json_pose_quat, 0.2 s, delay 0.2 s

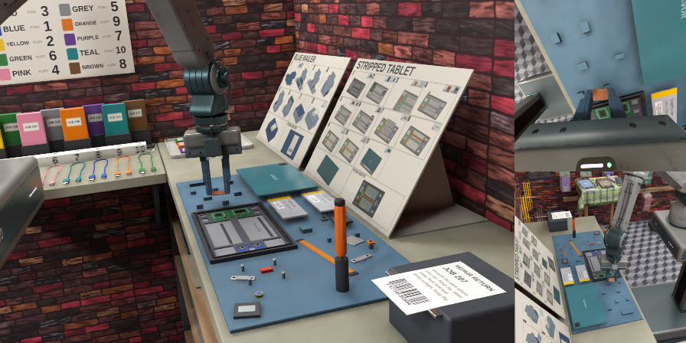R 495 243 45, 0 0 -100, 99 -16 0, 26. Base. Camera 406 -747 359, 17 95 -28, 98 -19 -8
{"arm": {"position": [0.495, 0.243, 0.045], "rotation": [0.000, 0.761, 0.648, 0.002], "gripper": 0.026}, "base": [0.000, 0.000, 0.000]}

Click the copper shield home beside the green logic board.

{"arm": {"position": [0.489, 0.210, 0.046], "rotation": [-0.002, 0.934, 0.358, 0.000], "gripper": 0.023}}
